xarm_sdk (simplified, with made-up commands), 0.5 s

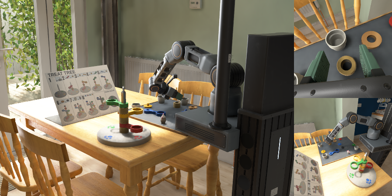R 602 -183 81, -8 -86 -50, -100 10 0, 61. Base. Camera -903 1136 592, 78 -57 -25, -59 -81 0
arm.set_servo_cartesian([601.7, -183.4, 81.5, 179.8, -60.3, -95.3])
arm.set_gripper_position(549)
base.move(0.0, 0.0, 0.0)

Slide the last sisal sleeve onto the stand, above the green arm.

arm.set_servo_cartesian([602.0, -183.0, 56.8, 179.9, -60.3, -95.3])
base.move(0.2, 0.0, 0.0)
